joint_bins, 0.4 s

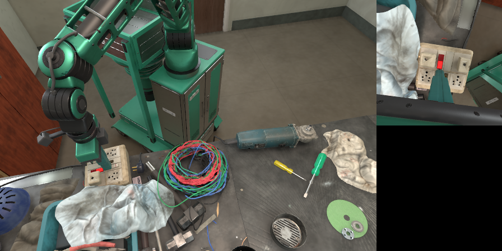R joints 58 34 -32 91 -32 54 -109, 417 -670 71, 0 0 -100, -78 63 0, 0. Camera 847 -789 689, -39 49 -78, 82 58 -5

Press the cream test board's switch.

129 122 130 122 126 139 132 80
